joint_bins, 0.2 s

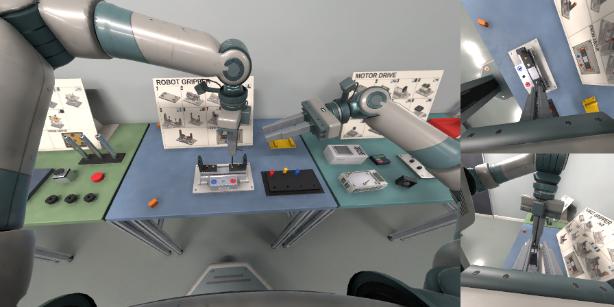R joints 53 63 -42 123 128 -55 -45, 479 -140 226, 0 94 -34, 100 0 0, 28. L joints 114 12 -102 110 111 -76 -13, 479 -35 158, 0 -1 -100, 96 -28 0, 5. Torso joints 650. Base. Camera 134 -7 524, 67 -4 -74, -6 -100 0

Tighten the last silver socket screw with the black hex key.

128 128 128 128 128 128 128 55 119 129 137 126 124 118 49 8 129 128 128 128
